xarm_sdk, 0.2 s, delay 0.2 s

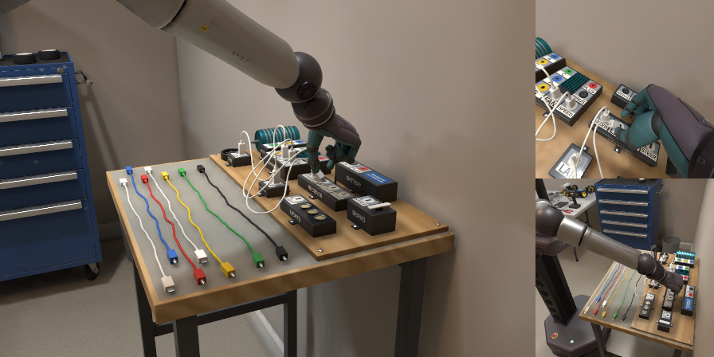R 713 -46 886, -2 34 -94, 99 14 3, 10, tips 15 29 124, 15 65 126, 6 44 74, -10 41 66, -22 40 59. Base. Camera 265 -842 1190, 36 87 -34, 92 -39 -2
arm.set_servo_cartesian([713.3, -45.9, 885.7, 178.4, -19.7, 98.7])
arm.set_gripper_position(92)
arm.move_thumb(14.5, 28.7, 123.9)
arm.move_index(15.2, 64.6, 125.7)
arm.move_middle(6.5, 43.7, 74.0)
arm.move_ring(-9.6, 40.5, 65.5)
arm.move_little(-21.7, 40.3, 58.6)
base.move(0.0, 0.0, 0.0)

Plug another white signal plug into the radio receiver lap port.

arm.set_servo_cartesian([711.3, -36.3, 883.0, 178.8, -9.1, 102.9])
arm.set_gripper_position(97)
arm.move_thumb(14.5, 28.4, 124.0)
arm.move_index(15.0, 65.0, 125.7)
arm.move_middle(6.4, 43.6, 74.0)
arm.move_ring(-9.6, 40.1, 65.7)
arm.move_little(-21.2, 39.3, 59.6)
